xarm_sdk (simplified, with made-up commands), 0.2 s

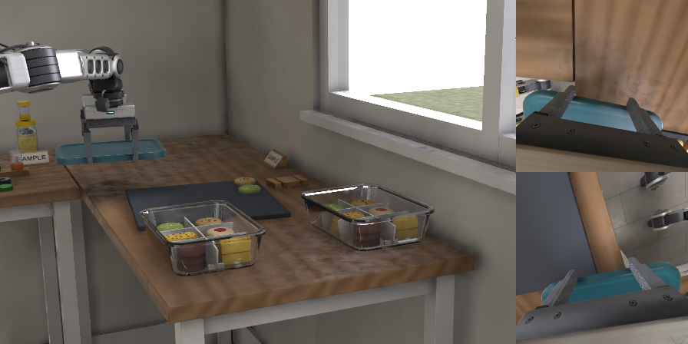R 519 75 892, 0 -1 -100, -99 14 0, 93. L 549 287 892, 0 1 -100, 99 -14 0, 93. Base. Camera 154 -1744 1268, 36 90 -22, 93 -38 -3
right.set_servo_cartesian([518.7, 74.8, 892.4, 179.9, -0.6, -98.2])
right.set_gripper_position(719)
left.set_servo_cartesian([549.4, 287.3, 892.4, -179.8, -0.7, 81.9])
left.set_gripper_position(719)
base.move(0.0, 0.0, 0.0)

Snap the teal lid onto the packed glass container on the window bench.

right.set_servo_cartesian([518.5, 79.0, 893.7, 180.0, 0.1, -98.6])
right.set_gripper_position(718)
left.set_servo_cartesian([548.8, 282.5, 893.2, -179.9, 0.0, 81.6])
base.move(8.2, 0.0, -1.3)
